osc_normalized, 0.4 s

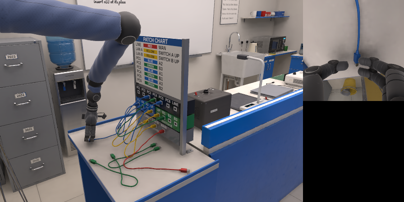R 563 110 823, -19 12 -98, -34 -94 -5, 24, tips 0 -24 159, 15 21 159, -15 22 160. Base. Camera 182 -1051 1464, 55 76 -34, 80 -59 -2

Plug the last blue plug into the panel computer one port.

[0.016, -0.089, 0.022, 0.000, 0.000, 0.000, 0.67, 0.000, 0.000, 0.000, 0.000, -0.002, 0.004, 0.000, 0.000, 0.000, 0.000, 0.000, 0.000]
